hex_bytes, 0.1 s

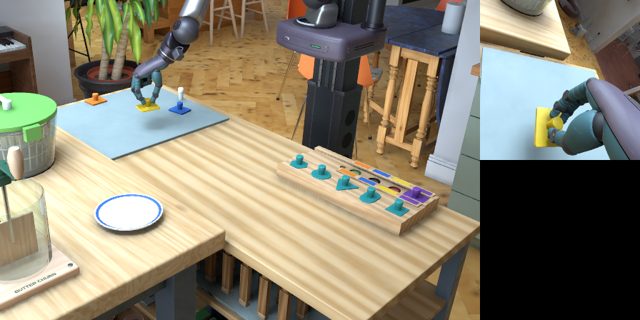R -252 642 1626, -2 100 3, -99 -1 -16, 12, tips 16 32 124, 24 59 125, 6 59 125, -10 42 57, -22 42 51. Base. Camera 751, 2 46 89, 100 -4 0

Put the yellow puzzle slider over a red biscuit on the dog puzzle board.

8C67137F77E37E8712FFF8008008008008008008008008008038187F1800800800800800800
